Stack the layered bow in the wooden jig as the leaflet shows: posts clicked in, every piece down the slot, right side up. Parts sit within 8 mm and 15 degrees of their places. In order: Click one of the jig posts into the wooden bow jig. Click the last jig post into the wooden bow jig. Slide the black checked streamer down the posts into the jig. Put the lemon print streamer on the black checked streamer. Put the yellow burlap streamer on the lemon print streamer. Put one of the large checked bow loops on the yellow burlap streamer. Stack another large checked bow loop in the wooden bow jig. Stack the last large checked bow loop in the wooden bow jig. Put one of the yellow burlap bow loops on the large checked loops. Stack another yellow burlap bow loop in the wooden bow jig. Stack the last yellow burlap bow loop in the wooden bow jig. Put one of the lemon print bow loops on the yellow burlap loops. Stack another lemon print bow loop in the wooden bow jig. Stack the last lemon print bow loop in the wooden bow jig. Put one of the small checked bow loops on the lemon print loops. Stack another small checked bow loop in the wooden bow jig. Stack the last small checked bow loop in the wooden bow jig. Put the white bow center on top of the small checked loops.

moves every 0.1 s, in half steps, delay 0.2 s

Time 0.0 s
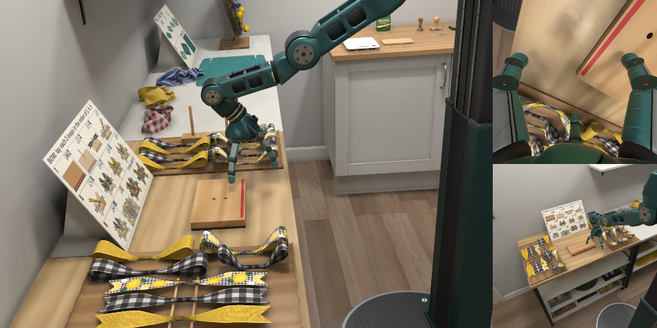C525 R481680626500600500400500494147t500416653i573542653m427542653e525597623

hold
B500500502
B501500507
B503500514
B505500522
B506500529
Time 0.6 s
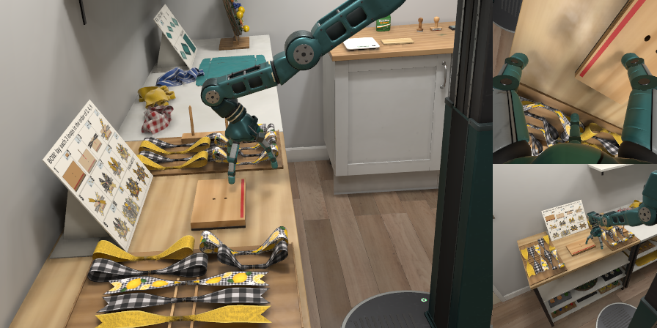C525 R481680624500600500400500493147t500416653i573542653m427542653e525597623

R498502498 B507500536
B508500543
R500498498 B509500549
B510501555
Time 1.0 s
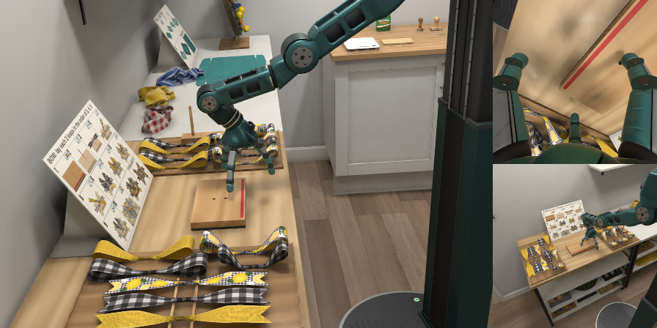C525 R479680612500600500401500484147t500416653i573542653m427542653e522597615

R502500498 B511501560
B512501564
B513501569
R498500498 B514501573
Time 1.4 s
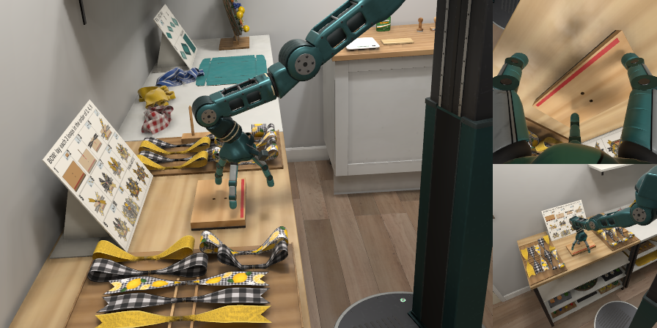C525 R479680588500600500405500468147t500416653i573542653m427542653e521598600

B515501577
B516501580
B516501583
B516501585
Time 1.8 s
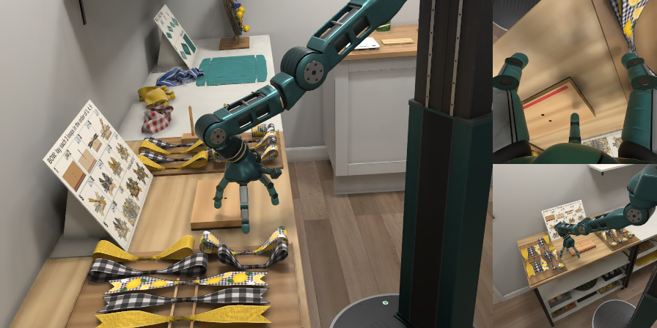C525 R483680558500600500415500448147t500416653i573542653m427542653e522597579

B516501586
B517502587
B517502587
B517502586
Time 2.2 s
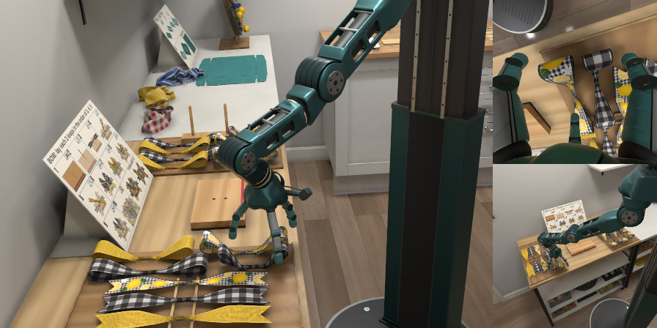C525 R497680526500600500430500428147t500416653i573542653m427542653e529597556

B516501583
B515501582
B515502581
B515501578
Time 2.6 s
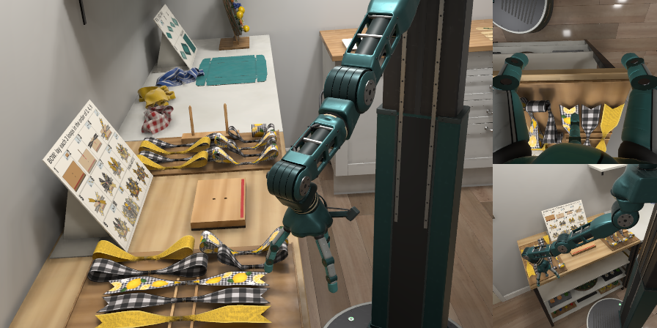C525 R518680497500600500450500413147t500416653i573542653m427542653e542597535

B514501573
B513501569
B513501565
B512501560
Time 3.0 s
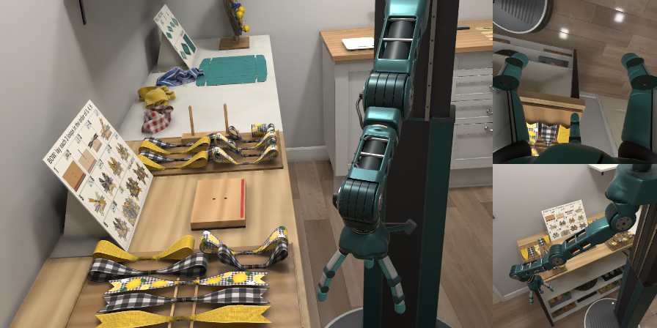C525 R543680478500600500471500404147t500416653i573542653m427542653e558597519

B510501555
B509501548
B508501542
R498500502 B507501536
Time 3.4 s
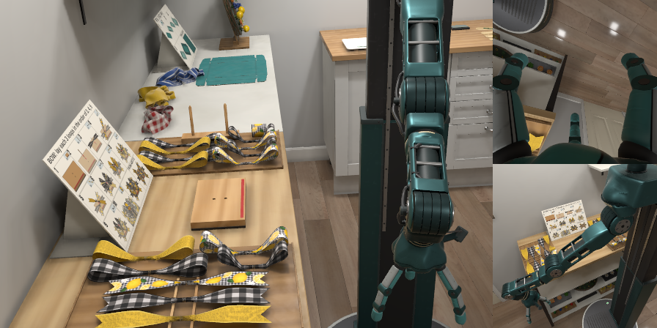C525 R564680467500600500488500401147t500416653i573542653m427542653e572597510

B505501529
B504501522
B503501515
R498498502 B502501508
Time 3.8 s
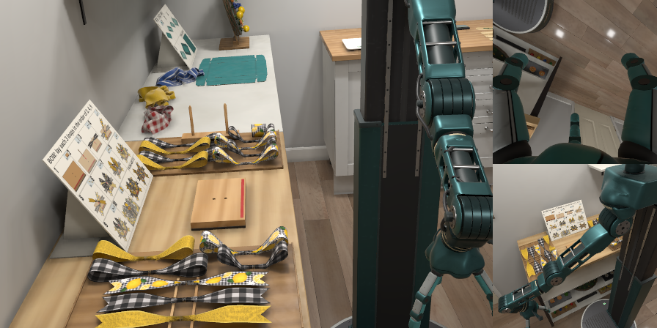C525 R577680462500600500498500400147t500416653i573542653m427542653e582597505

hold
hold
B500500500
B497500500
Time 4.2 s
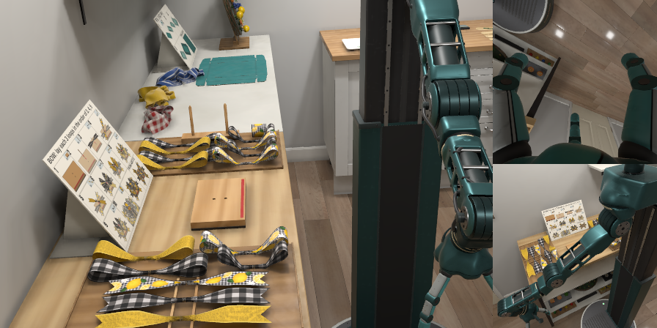C525 R580680461500600500500500400147t500416653i573542653m427542653e584598505

B490500500
B480500501
B470500503
B460500504
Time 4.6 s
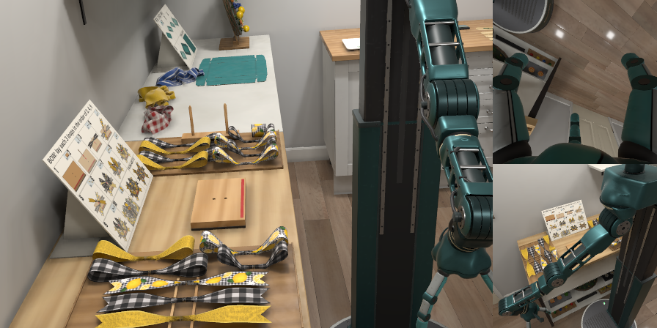C525 R579681463500600500500500400147t500416653i573542653m427542653e584598506

B452499504
B445499504
B439499502
R500500502 B434499501
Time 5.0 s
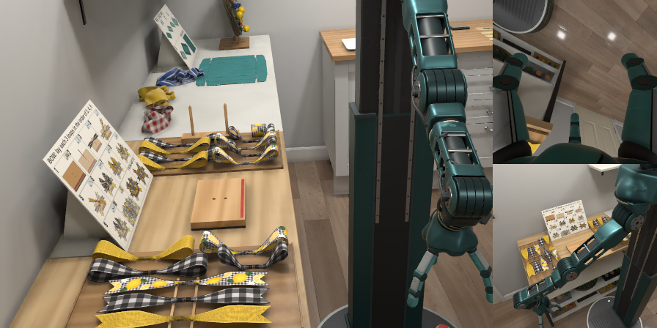C525 R580680482500600500500500400147t500416653i573542653m427542653e584598522

B431499501
B430500500
B430500499
B432500500
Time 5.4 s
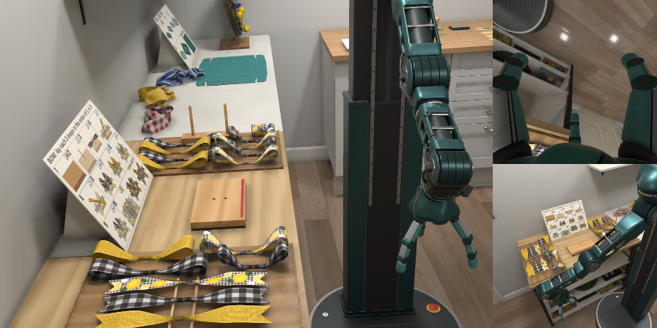C525 R580680510500600500501500400147t500416653i573542653m427542653e585598550

B435500500
B440500500
B446500500
B453500500
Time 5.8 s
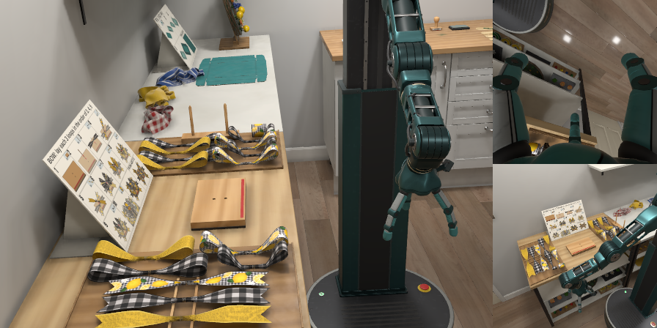C525 R580680539500600500501500400147t500416653i573542653m427542653e584598579

B462500500
B471500500
B481500500
B491500500
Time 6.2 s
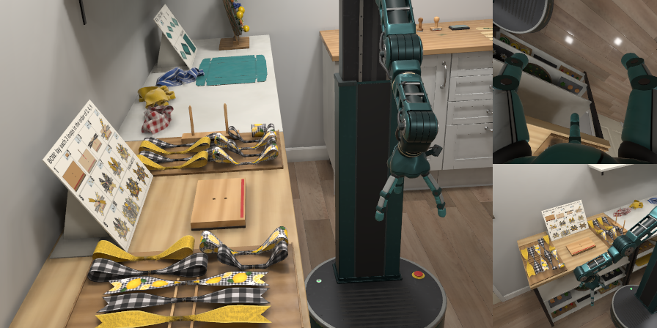C525 R580680558500600500501500400147t500416653i573542653m427542653e584598599

hold
hold
hold
hold
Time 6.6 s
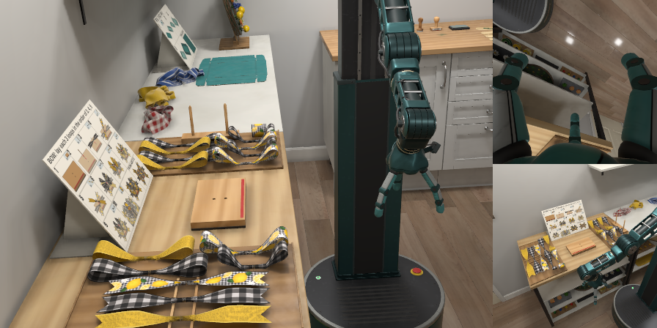C525 R580680561500600500501500400147t500416653i573542653m427542653e585598604

hold
hold
hold
hold
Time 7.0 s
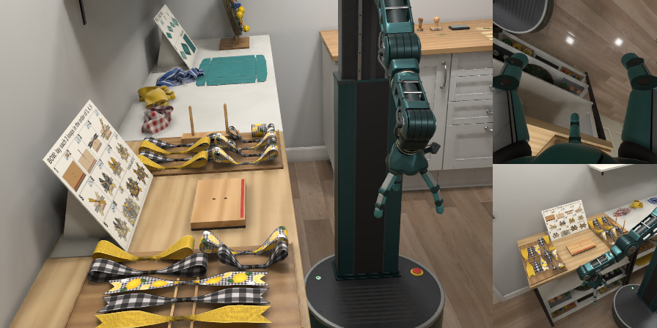C525 R580680561500600500501500400147t500416653i573542653m427542653e584598604

R479500493496500497500
R455500491491498494500
R421498490485496490500
R394496490482494487500t500503500i498499500m502499500
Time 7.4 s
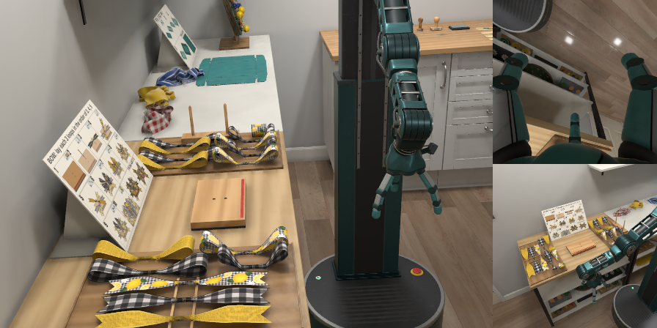C525 R577680560501600498501498400147t500416653i573542653m427542653e583598604

R376492493480494489500t500508500i493496500m507496500
R372492500479494493500t500512500i490494500m510494500
R376492513481492495500t500511500i490494500m510494500
R379490522480492497500t500508500i491495500m509495500
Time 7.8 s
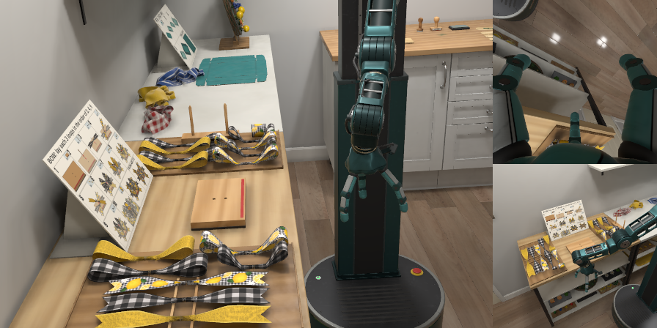C525 R555679558510598485504485401141t500421653i568539653m432539653e571600608

R382488532482492501500t500505500i491495500m509495500
R382486540484492501500t500504500i491495500m509495500
R385486549485490504500t500505500i491495500m509495500
R388486555487490504500t500507500i491495500m509495500
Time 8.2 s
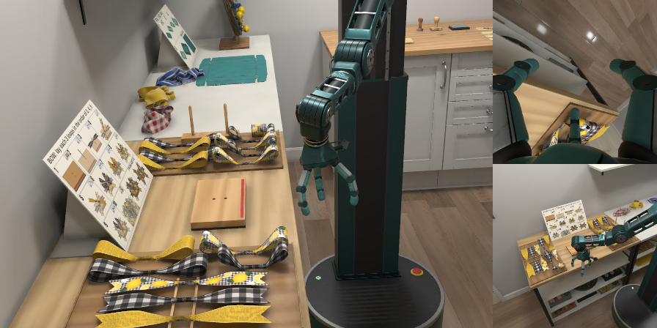C525 R529677562513595472510471405116t500432653i557533653m443533653e557603616

R395488564491490507500t500508500i490494500m510494500
R400486571491492509500t500508500i490494500m510494500
R405486578493492509500t500508500i490494500m510494500
R410486583494492509500t500508500i490494500m510494500
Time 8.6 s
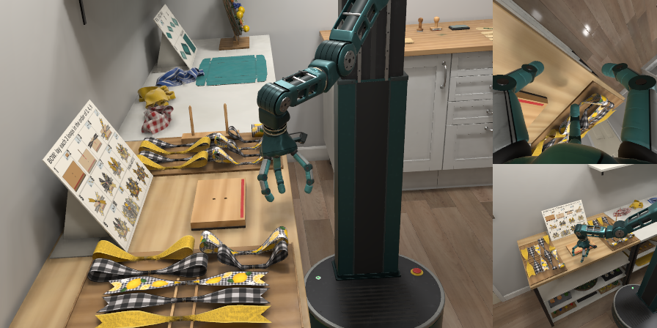C525 R506674575513593465518463409094t500440653i546526653m454526653e547605626

R415486588496490510500t500508500i489494500m511494500
R420488595499490508500t500509500i489494500m511494500
R426486598501492508500t500512500i489494500m511494500
R431486603502492510500t500512500i489494500m511494500
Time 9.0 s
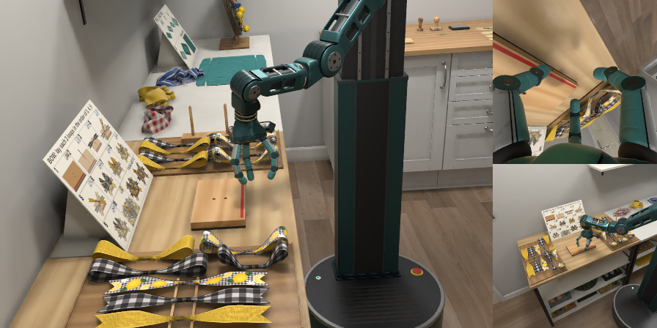C525 R486671593510592462527461412069t500450653i534520653m466520653e539608636

R439488608504492511500t500513500i489494500m511494500
R444486611504492511500t500513499i495497499m505497499
R452486612507492509500t500513499i495497499m505497499
R458488613507492507500t500510499i498499499m502499499
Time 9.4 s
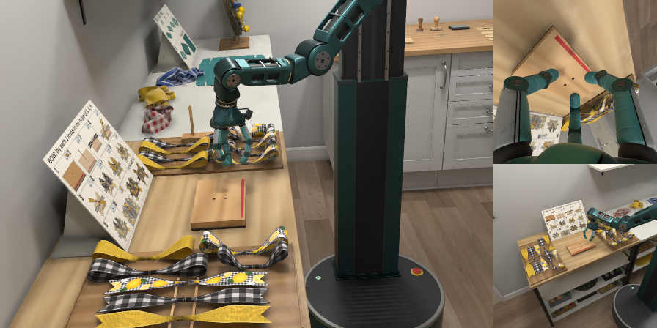C525 R472668615506593464535464413040t500464653i522513653m478513653e535609647

R462486615509492507500t500504498i490494496m510494496
R467486618511494508500t500501500i499499500m501499500
R475486620511494508500t500501500
R483486621513494506500t500507498i494497497m506497497
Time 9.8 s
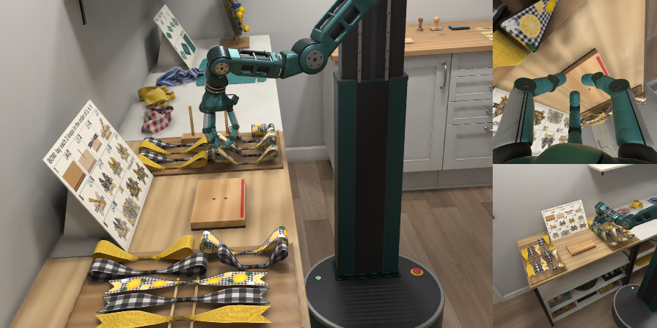C525 R463665640503595470542471414024t500475651i516509651m484509651e532611658

R487486621513494506500t500500501i502501501m498501501
R491486622514496504500t500499501i500500501m500500501
R499486623516496502500t500504499i495497498m505497498
R505484620518496503500t500501501i503502501m497502501
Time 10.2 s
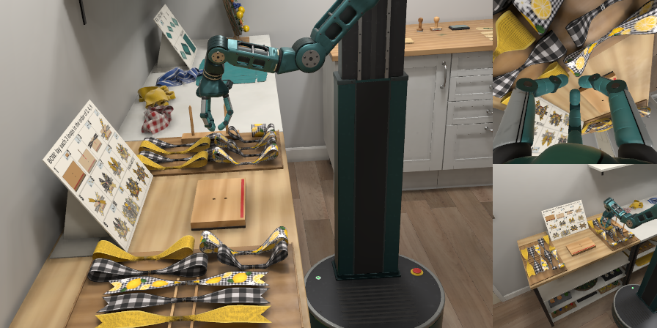C525 R459662666500598478546480414020t500478651i514508650m486508650e532613668

R512484619518496503500t500501501
R516482620518496501500
R521482615516496499500
R522484603514498498500
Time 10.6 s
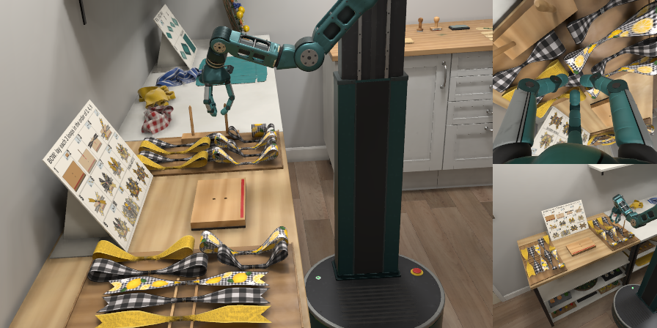C525 R460659692499599490549492413023t500478652i517510652m483510652e534614677

R517490572512500500500
R510494542508500499500
R505496517
R501498504
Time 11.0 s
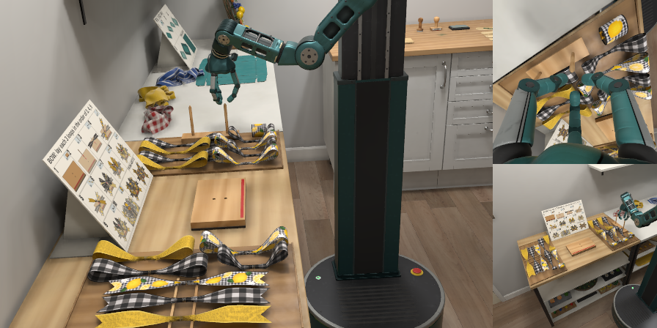C525 R464656711500600499550499414026t500478653i518511652m482511652e536615684

hold
hold
hold
R500498500
Re498506500
